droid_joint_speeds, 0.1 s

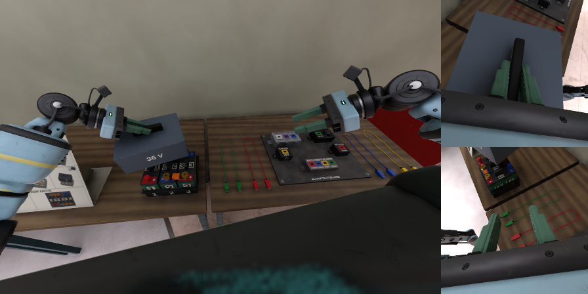R joints 110 92 -93 121 -50 51 -49, 399 -311 335, 36 74 -57, 90 -43 1, 44. L joints 67 37 -37 86 -83 77 -49, 555 152 267, 13 -79 -60, -99 -16 -1, 16. Torso joints 493. Base. Camera 122 -17 614, 64 -14 -75, -22 -98 0

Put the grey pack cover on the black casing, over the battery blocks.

[0.00, 0.00, 0.00, 0.00, 0.00, 0.00, 0.00, 0.60, -0.07, -0.11, -0.11, 0.08, 0.25, 0.33, -0.41, 1.00, 0.000, 0.000, 0.000, 0.00]
